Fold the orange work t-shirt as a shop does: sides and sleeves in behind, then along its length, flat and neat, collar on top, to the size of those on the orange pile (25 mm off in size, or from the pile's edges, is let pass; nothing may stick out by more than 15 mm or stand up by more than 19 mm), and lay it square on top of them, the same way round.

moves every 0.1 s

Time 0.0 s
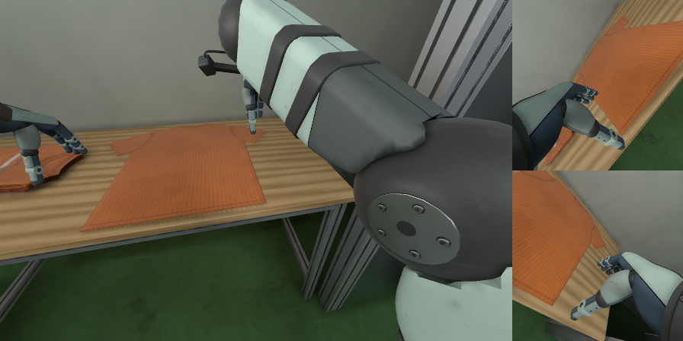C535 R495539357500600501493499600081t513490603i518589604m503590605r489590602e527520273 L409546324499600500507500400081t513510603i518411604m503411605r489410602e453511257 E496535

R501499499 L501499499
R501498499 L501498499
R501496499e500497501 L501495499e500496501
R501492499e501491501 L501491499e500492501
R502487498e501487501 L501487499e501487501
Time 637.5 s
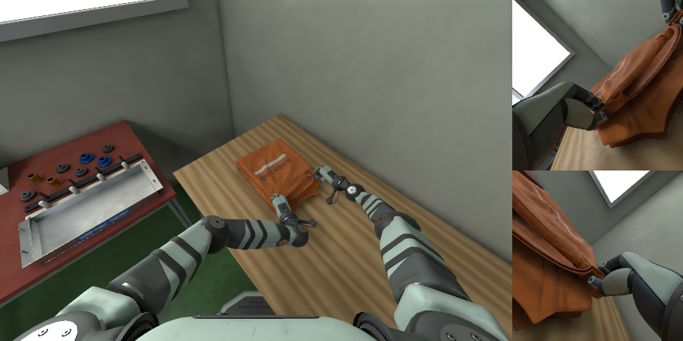C552 R566678385471582549459443571000t521539603i518552607m505539602r489539602e583613294 L520678350486582555533557424004t512469604i518452606m504451606r489457603e470618293 E500552

L499504499499500500500
hold
Rt498532478i498469485 Lt506463478i498526487
Rt496522487i498476490m499500499r500505501 Lt504472486i499518491m500508495r500498500
Rt494500498i499493496m499511502r500513501 Lt501493497i500502498m500498499r501493500
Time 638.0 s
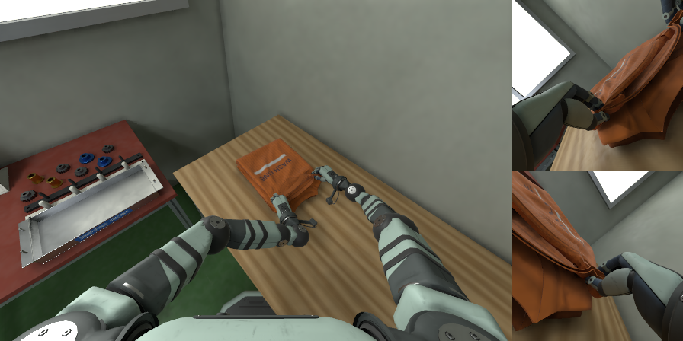C552 R566678385471582549459443571000t521538603i519553607m504540602r489542602e582614294 L521678350486582555533557424005t512469604i516451606m503450605r489456603e471618292 E500552

Rt492483501i499506498m499514502r500519501 L498504500t501509500i501491499m500491500r500485500
Rt492481502i499506498m499518503r500512500 Lt501513500i501490499m500491500r501488499
Rt493481502i500505499m499517503r501508499 Lt500514501i500491499m500493500r501490499
Rt494480502i500503499m499514502 Lt500514502i500494500m500496500
Rt494479502i500501499m500509501 Lt499514502i500498500m500499500r500497500
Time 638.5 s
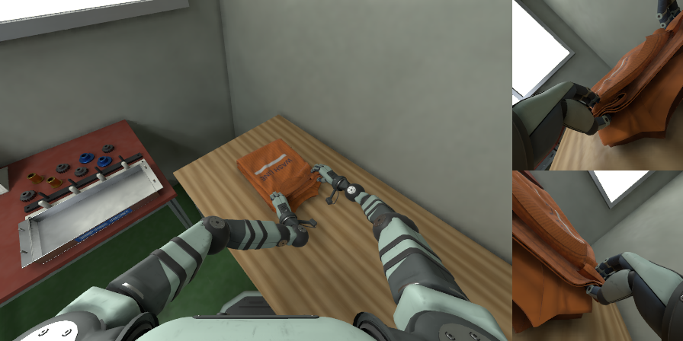C552 R566678385471582549459443571021t514528602i518561605m503562605r490558602e582614293 L521679350486582555533556424023t514474603i518439605m503439605r490441602e471618292 E500552

Rt495479502r500501500 Lt498515502i500501501m500501500
R500503496t497487503i500501500 Lt498515502
Rt499502501i500496500m500496499r500498500 Lt498509502i500499500r500501500
Rt501515496i500489498m500492498 Lt499499500i500503499m500502499r500505500
Rt503525489i499482495m500488497 Lt499493499i500505499m500503499
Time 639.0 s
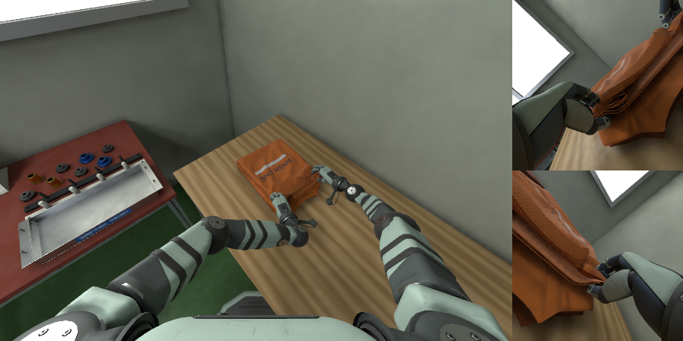C552 R566679384472583548459444572009t514536600i518555604m503559604r490557602e582613294 L521679350486583555533556424020t514474603i518441605m503441605r490443602e470618292 E500552

Rt502518492i499487496m501492498r500499500 Li500505499
Rt501506499i500493499m500497500r500497500 Lt500497500
Rt500500502i500496500r500496500 Lt500501501i500501500m500501500r500502500
Rt499497502i500497500m500500501 Lt499503501
Rt499496502m500499501r500497500 Lt499504501i500500501
Rt499495502i500498500m500500501r500497500 Lr500501500
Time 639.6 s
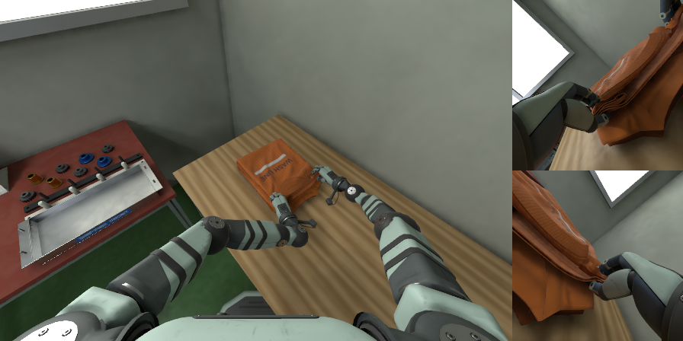C552 R566679384472583548459444572004t514538601i517554604m503555604r490553602e582613293 L520679350486583555533556424015t514470603i518443605m503443605r490447602e470618292 E500552

Rt499495502i501500500 Lt499504501
Rt499495502 Lr500501500
Rt499495502
Rt500494502 Lt498504501
Ri500501501m500501500
hold
R497499498496499498500t499492502i500502500m500502500r500502501 L499500498496500499500t498506502i500498500m500499501r500498500
R498498497490499494500t499483503i500508501m500508501r499510501 L500499497490500496500t498513502i500493500m500494501r500491501
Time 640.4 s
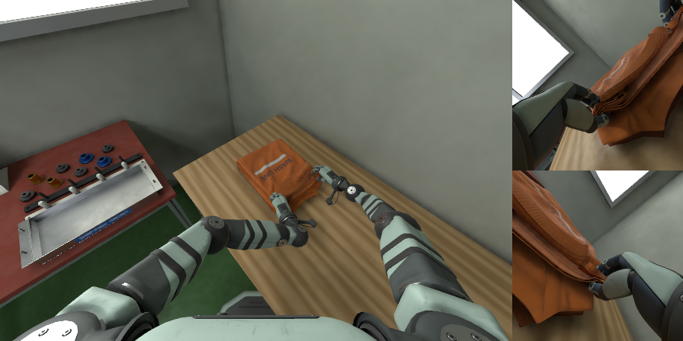C552 R566678385472584547458446573008t513535602i518555605m503556605r490551602e583611295 L520679350486584553533554423016t514471603i518442606m503443605r490448602e469618292 E500552

R500497496485500491500t499475503i500515501m500514501r500518501 L500497496485500494500t499520502i500488500m500488501r500483501
R501496494483500490500t500473502i500515500m500514500r500515500 L500496496483500493500t499521501i500488500m500487500r500486500
R502496493483500490500t500473501i500510500r500511499 L501496496484500493500t499521500r500489499
R502496493483500490500t500474500r500506499 L502495495484501493500t499518499r500494499
R502497495487500493500t500478499i500502500m500502500 L501495497487501495500t499514499
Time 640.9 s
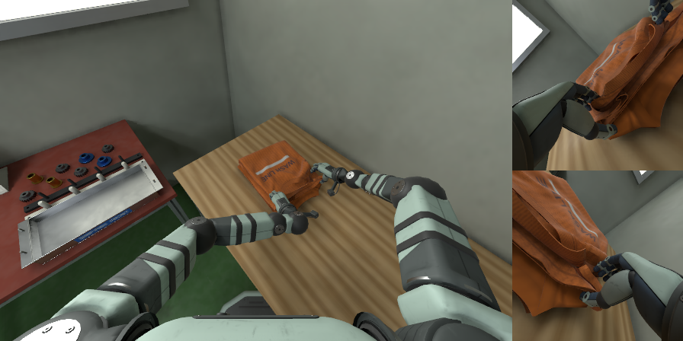C552 R568677381488597520451477584050t513509605i518572606m503571605r489571602e584588303 L522678346498596526538525411053t513494604i518429606m503428605r490429602e461622292 E500552

R500496498494500496500t500488498r500502500 L499496499494500497500t500502500
Rt500502500m500499500r500499500 Lt500496501
R498498499500500500500t501522500i499493499m500495499r500496500 Lt500494501
Rt502537496i499484498m500490498
Rt503540491i499479497m500488498r500496500
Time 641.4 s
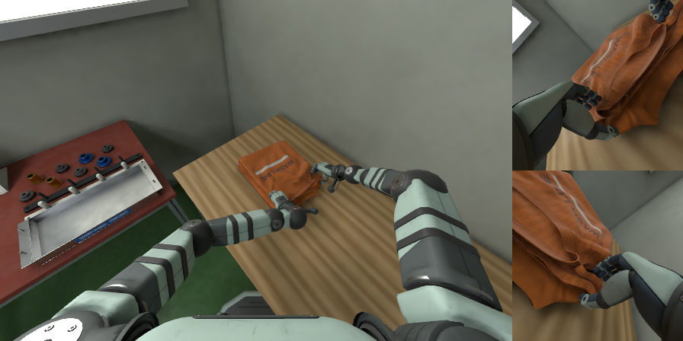C552 R568676381491598515450483585035t514518604i517565605m503567604r489569602e582586304 L522677346500598521539519410053t512494605i518429606m503428605r490428602e459623291 E500552

Rt502525493i500484497m500488499r500494500
Rt500506499i500492499m500490500r500491500
Rt499494503i500498500r500489500
Rt498492504i500499501m500496501r500489500
Rt499493503r500490500
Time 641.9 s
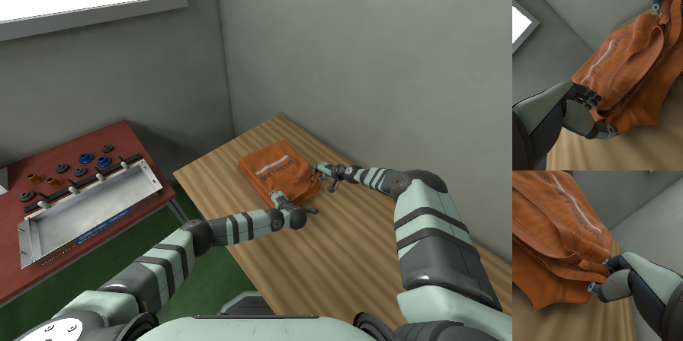C552 R568676381491598515450483585005t514535601i517552604m503553604r489558602e582586304 L521677346500598521539519410053t512494605i518429606m503428605r490428602e459623291 E500552

Rt499494502i500501501r500493500
Rm500498500r500495500
Rt500497501
Rt500497501m500499501
Rr500499500
R500497497
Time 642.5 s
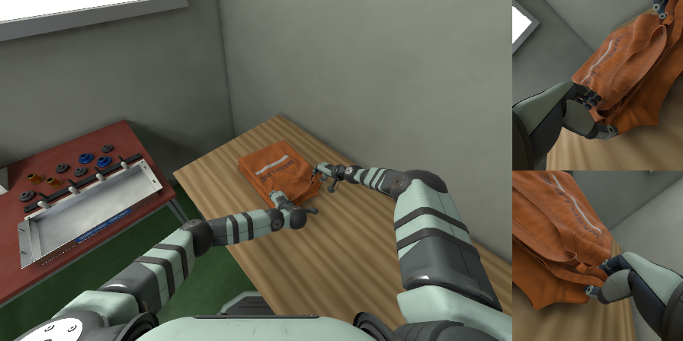C552 R568676381491598515450483585013t513526604i517553605m503551605r489548602e582586304 L521677346500598521539519410053t512494605i518429606m503428605r490428602e459623291 E500552

R501494496r500499500
R502490496
R502488495
R502488494
R503488494
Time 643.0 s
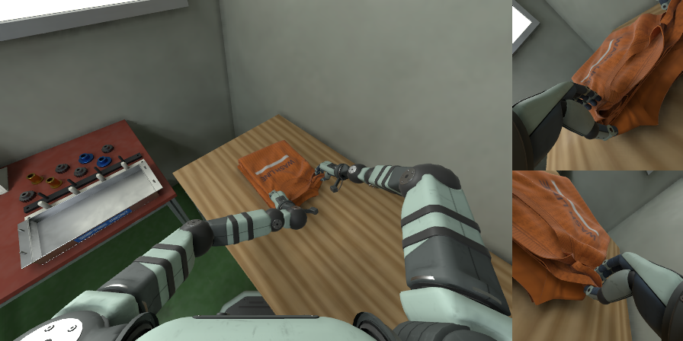C552 R569673379491598515450483585013t513526604i517553605m503551605r489547602e584580304 L521677346500598521539519410053t512494605i518429606m503428605r490428602e459623291 E500552

R503487494
R503488494
R502491495
hold
Rt500497501i501503501m500505500r500508500
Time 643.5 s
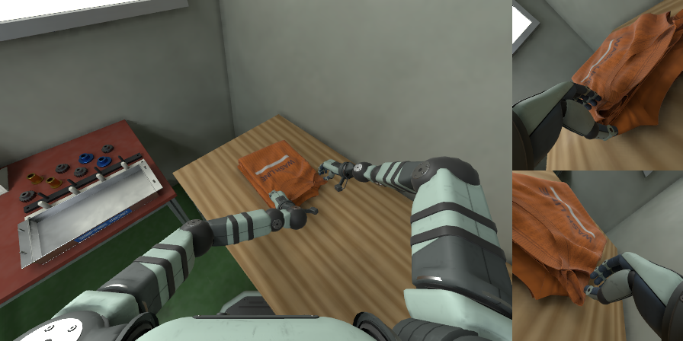C552 R571668377491598515450483585013t513526604i517553605m503550605r489547602e586575303 L521677346500598521539519410053t512494605i518429606m503428605r490428602e459623291 E500552

Rt500494501i501506501m500508500r500511500
Rt500491500i500509500m500511500r500514500
Rt500489500i500510500m500511500r500510500
Rt500489500i500511500m500511500r500511500
Rt500489500i500510500m500510500r500511500
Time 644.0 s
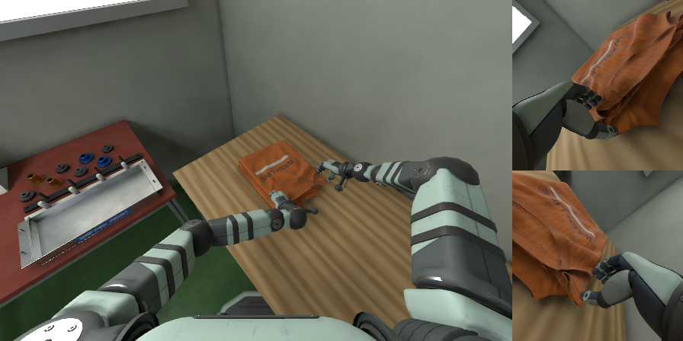C552 R571668377491598515450483585039t513514605i518565605m503565605r489564602e586575303 L521677346500598521539519410053t512494605i518429606m503428605r490428602e459623291 E500552

Rt500493500
hold
hold
R498497499 L500499497
R497494500 L501499495499501499500
